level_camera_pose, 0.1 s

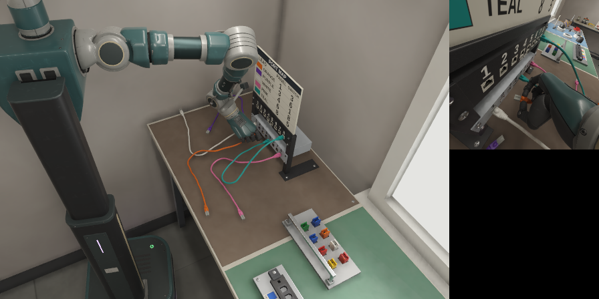R 109 1022 1024, 31 93 21, 59 -1 -81, 2, tips 18 35 106, 21 58 109, 6 45 62, -10 43 55, -22 42 51. Base. Camera 1908, 0 73 68, 100 0 0
R527756506531593521559499419002t500500500i500500500m500500500r500500500l500500500 B500500500

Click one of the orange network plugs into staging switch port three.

R528756507531593521558499419000t502509495i500490494m500500499r499500500l500500499
